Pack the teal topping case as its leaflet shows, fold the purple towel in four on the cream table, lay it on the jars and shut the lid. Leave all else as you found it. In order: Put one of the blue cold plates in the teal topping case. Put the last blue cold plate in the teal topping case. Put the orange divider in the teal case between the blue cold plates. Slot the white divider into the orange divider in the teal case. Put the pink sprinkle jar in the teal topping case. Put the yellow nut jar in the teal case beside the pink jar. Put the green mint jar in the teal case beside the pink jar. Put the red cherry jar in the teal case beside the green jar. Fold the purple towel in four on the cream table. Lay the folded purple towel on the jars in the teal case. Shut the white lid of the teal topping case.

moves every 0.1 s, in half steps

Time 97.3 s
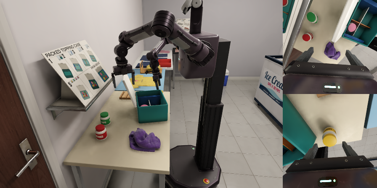C525 R531655601517598495529500596083e557556659 L467604496500600500594500535110e524513449

hold
hold
hold
R505512497
R509526496502498498500
R511538496
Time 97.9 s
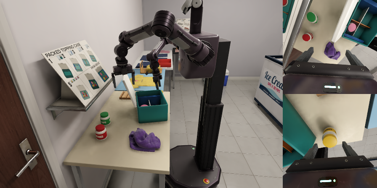C525 R532658600517598495528500596083e555556659 L467604496500600500594500535110e524513449

R509544496e483520492
R509540496
R509530496
R505514497
R502504498
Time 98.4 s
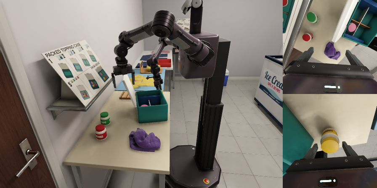C525 R534668600517598496528499596083e552560657 L467604496500600500594500535110e524513449

hold
R502498498500500500460
R502498498500500500460
R502498498500500500460
R502498498500500500460
R502498498500500500460
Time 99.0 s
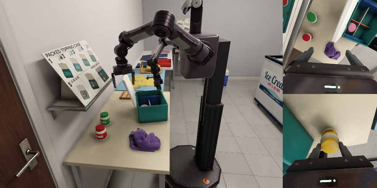C525 R534668600518598496528499596058e552560658 L467604496500600500594500535110e524513449

R500498498500500502490
R500498498500500502490
R502498498500500500490
hold
hold
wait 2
